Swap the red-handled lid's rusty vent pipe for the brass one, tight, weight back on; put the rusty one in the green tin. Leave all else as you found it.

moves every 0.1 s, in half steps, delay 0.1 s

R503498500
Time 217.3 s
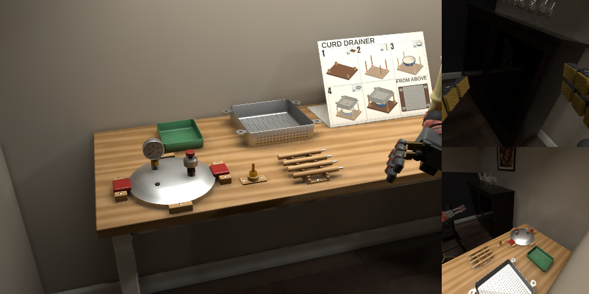C528 R591614405454507411415468541132e635505457

B501501500
B504503500
B508505500
R499498499 B513508500
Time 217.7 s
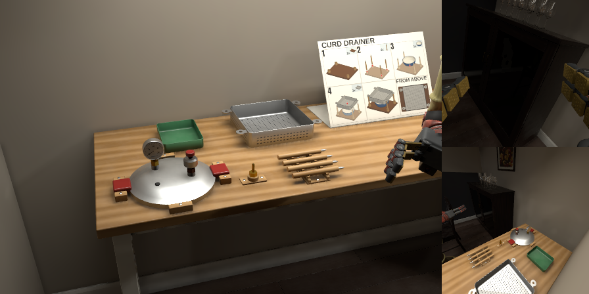C528 R589614405454507411415468542132e633506457

B517511500
B521514500
B525517500
B529519500
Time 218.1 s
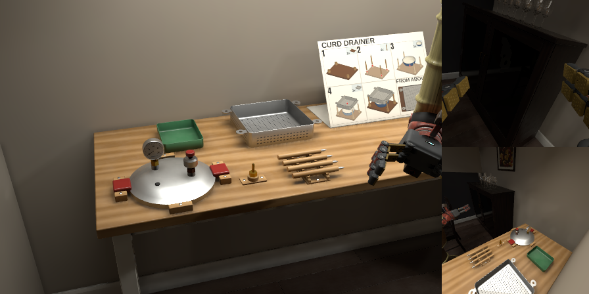C528 R579614403454507411415468542132e622506455

B532521500
B535523500
B538525500
B541527500
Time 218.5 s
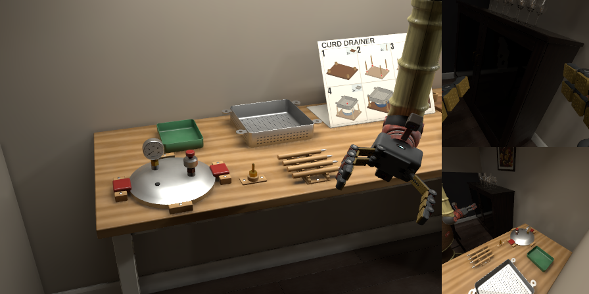C528 R562614400454507411415468542132e605506452

B542528500
B544529500
B545530500
B546530500
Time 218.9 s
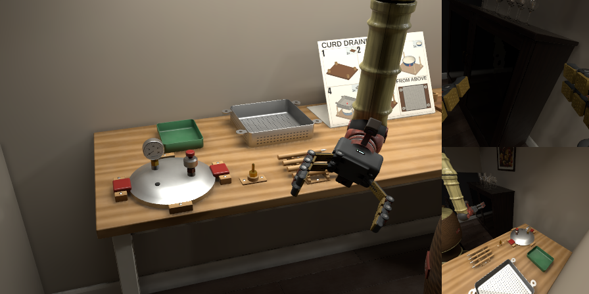C528 R540614396454507411415468542132e583505447

B546530500
B546531500
B545530500
B544529500
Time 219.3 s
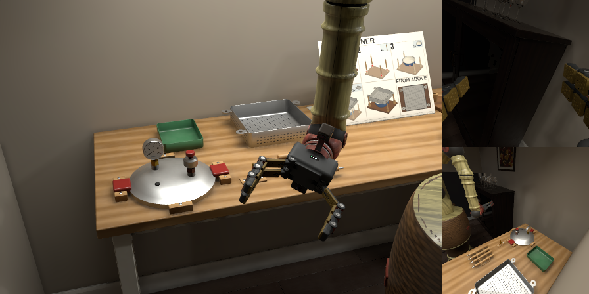C528 R517614391454507411415469541132e561505443

B543529500
B542528499
B540526499
B537524500
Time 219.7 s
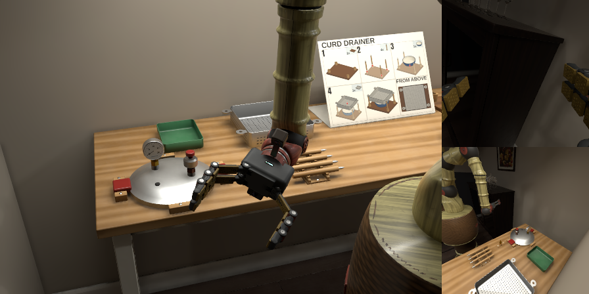C528 R496614387454507411415469542132e540505439

B533522500
B530520500
B527518500
B524516500
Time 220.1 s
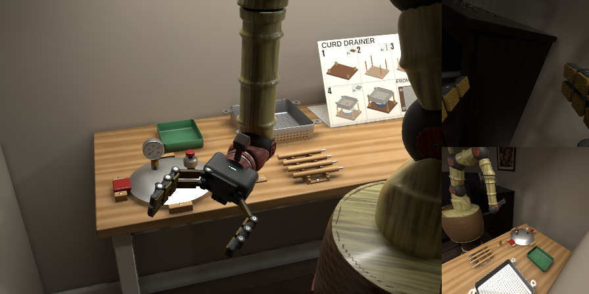C528 R481614384454507411415468542132e524505436

B520513500
B515510500
B511507500
B507505500
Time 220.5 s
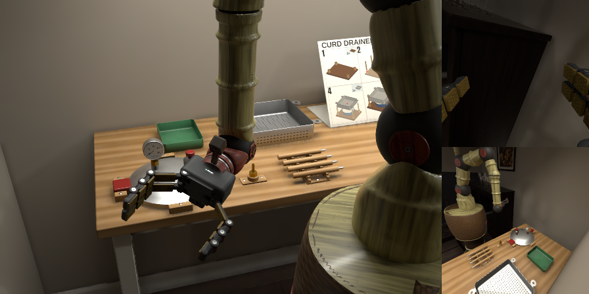C528 R472614382454507411415469541132e516505434

hold
hold
hold
hold
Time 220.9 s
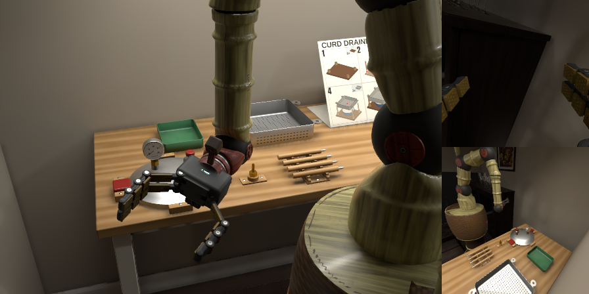C528 R472614382454507411415468542132e515505434

hold
hold
hold
R501496501500500497496
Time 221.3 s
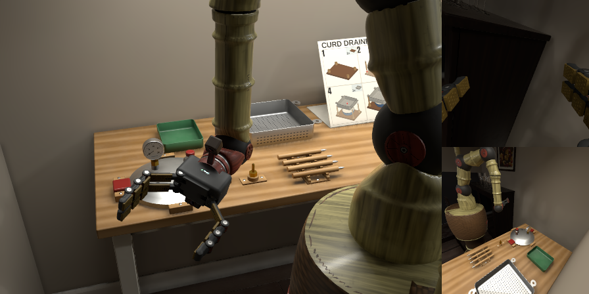C528 R472614382454507411415469542132e515505434

R497490518502498487500
R492484536503496476491
R487480549505496469500
R487480552506498465486
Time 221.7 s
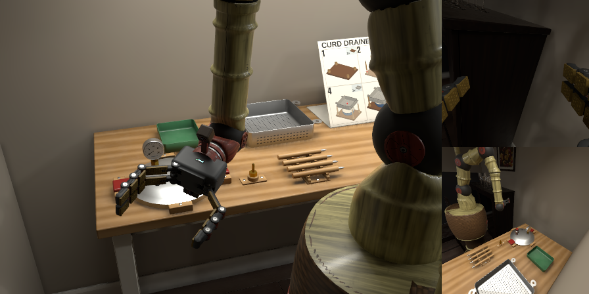C528 R470612389458515411410481539126e519500434

R488478553508500464500
R491476553509500462493
R492478555511502464500
R492478555512506465493
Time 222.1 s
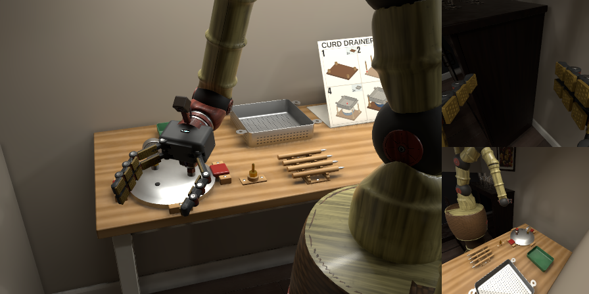C528 R467608401464532412408505539112e525490431

R494478556513510467500
R495478558513512467493
R497478556512512468500
R498480555513514470493
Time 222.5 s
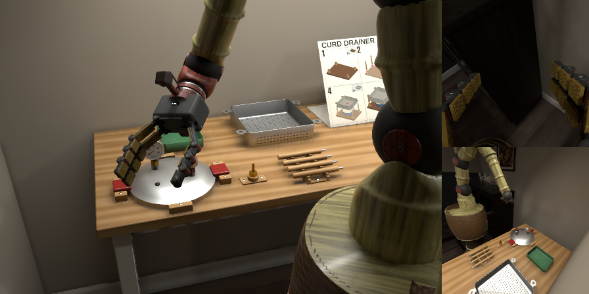C528 R466604413467548419415523548102e531484428

R499480557514516471500
R502478557514518471494
R505478557516520473500
R505480557516522473494
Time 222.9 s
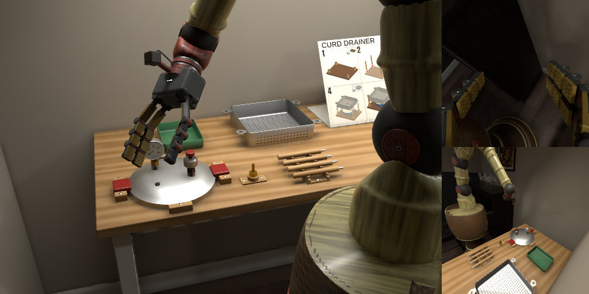C528 R466600426469563429429535561093e536478424

R507480556517524474500
R508480554517524477494
R509480556517526480500
R512480556517528480494
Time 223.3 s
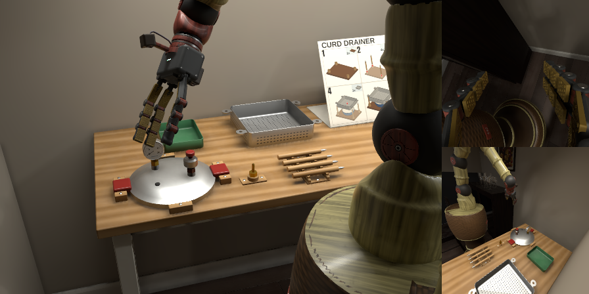C528 R467596438469576443448537577084e542474419

R512480556515528481500
R514480555517528483494
R514480555516530485500
R517480555516532488495
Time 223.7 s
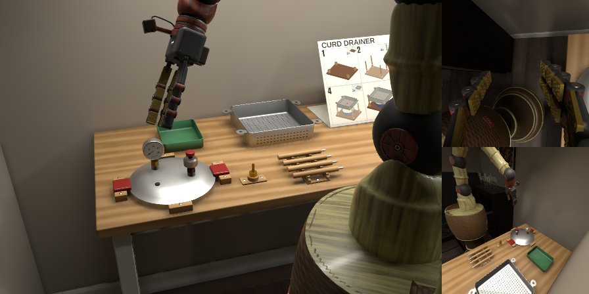C528 R470593450469586459471533590075e547471415

R518480553516532488500
R520480552518532490495
R520480552517534493500
R522480552516534494494
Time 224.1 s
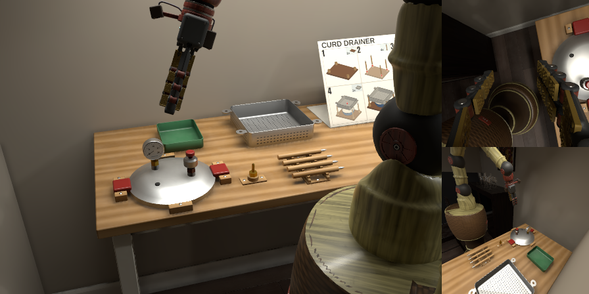C528 R473589462467592477497523597066e552468410

R525480552514534495500
R525480552516534497495
R527482551516534500500
R527480551517534501495
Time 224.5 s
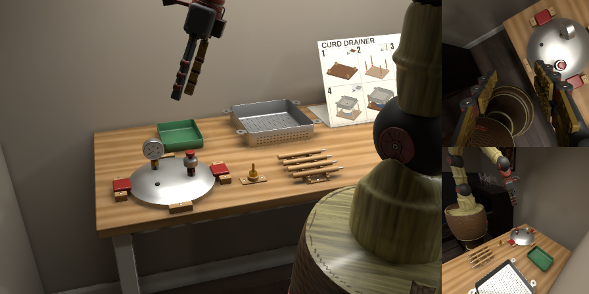C528 R478585474466594495522513597058e557466405

R528480550515536502500
R530480549515536505494
R531480550517534507500
R533480549515532508497
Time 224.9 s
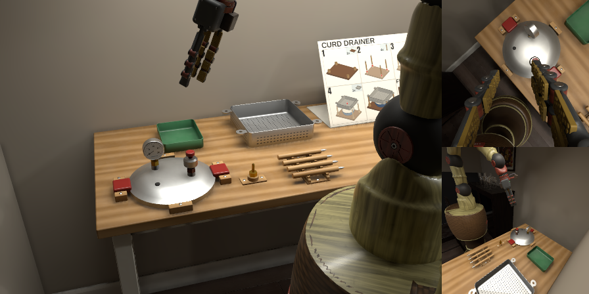C528 R484582485464592515546504589048e562465400

R529482541512530508500
R524486533511524506500
R515492516508514503500
R507496505
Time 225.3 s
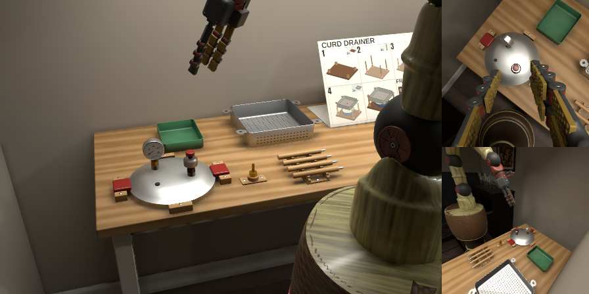C528 R489579492463589528560500580046e564465397

hold
hold
hold
hold
R504496496
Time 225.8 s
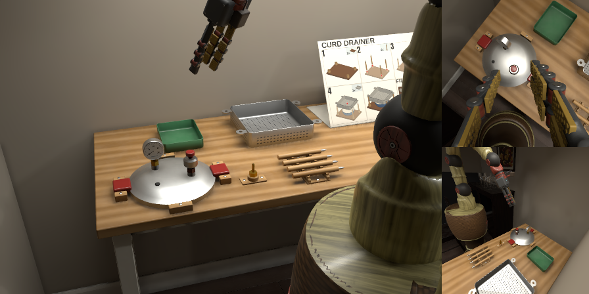C528 R489579493463589528560500580046e564465397

R503494495
hold
hold
hold
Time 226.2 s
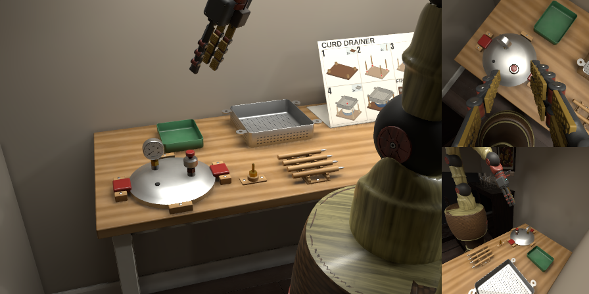C528 R489579492463589528560500580046e565465397

hold
R503502500
R504512499e497514505
R503524497e498528504
R502534496e497538503
R501542499e495540507
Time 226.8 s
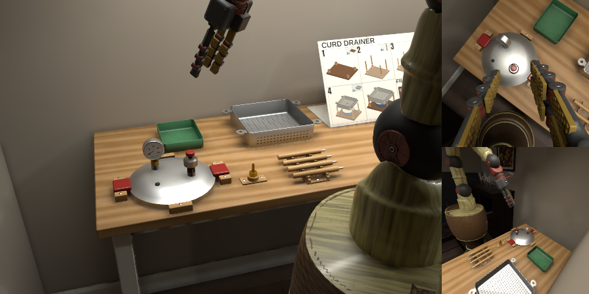C528 R489583492463589528560500580046e564469397

R501546499e494540508
R501542499e495540507
R501534499e497538503
R503534497e497538503
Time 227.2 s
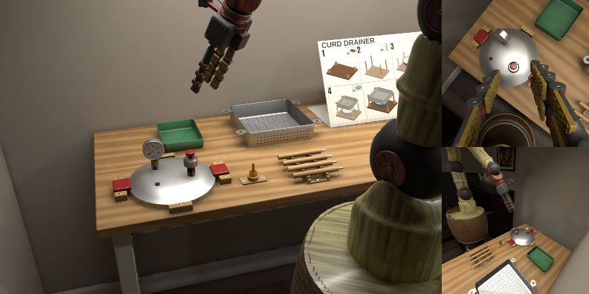C528 R489593492463589528560500580046e564478398

R503534497e497538503
R501534499e498538504
R501532499e497538503
R501534499e497538503
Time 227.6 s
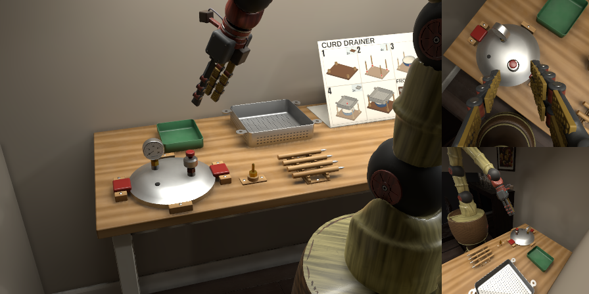C528 R489601492463589528560500580046e564486398

R501534499e497538503
R501534499e497538503
R501532499e497538503
R501532499e499538501
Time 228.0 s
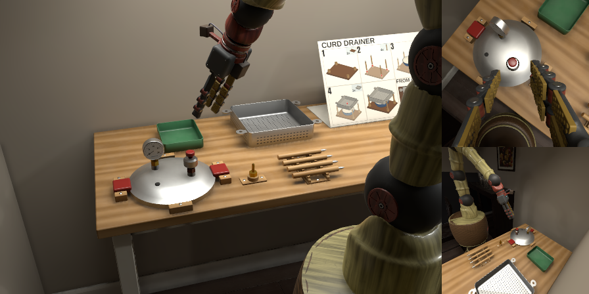C528 R489609492463589528560500580046e564494398

R501534499e497538503
R503534497e497538503
R503534497e497538503
R501534499e498538504
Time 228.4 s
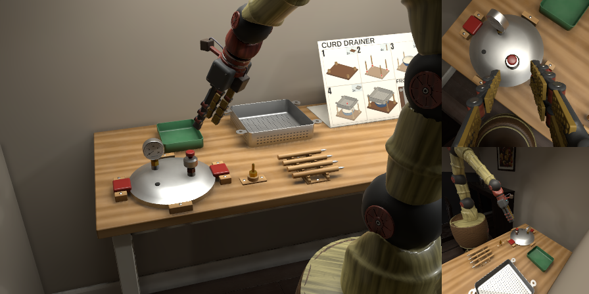C528 R489616492463589528560500580046e564501397

R501532499e497538503
R501532499e497538503
R501534499e497538503
R501530499e499538501
